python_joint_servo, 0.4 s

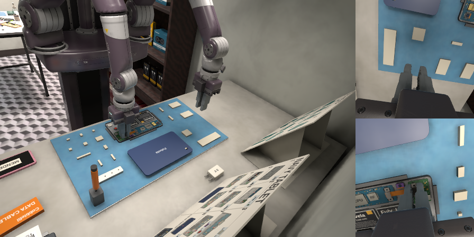R joints -19 41 24 104 0 11 21, 399 -65 29, 0 -1 -100, -3 -100 1, 8. L joints 0 31 29 78 -1 42 -90, 514 201 135, 0 0 -100, -100 1 0, 14. Torso joints 781. Base. Camera 932 -361 578, -55 58 -60, 64 75 14
right.servo_j([-0.340, 0.710, 0.411, 1.815, 0.002, 0.200, 0.367])
right.gripper.move(0.008)
left.servo_j([0.007, 0.535, 0.515, 1.354, -0.014, 0.729, -1.577])
left.gripper.move(0.014)
torso.move(0.781)
base.move(0.000, 0.000, 0.000)

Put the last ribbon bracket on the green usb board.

right.servo_j([-0.339, 0.701, 0.409, 1.820, 0.002, 0.207, 0.366])
right.gripper.move(0.023)
